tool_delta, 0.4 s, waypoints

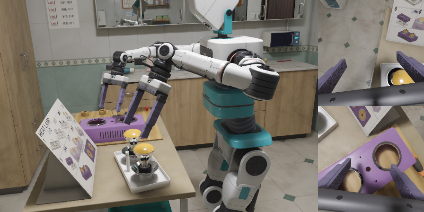R -268 457 1455, -25 92 -29, -84 -5 54, 100. L -89 356 911, -45 86 -24, -47 0 88, 128. Base. Camera 625, -1 30 95, 100 4 0

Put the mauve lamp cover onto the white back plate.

R482506509521490449500 L500500500 B500500500
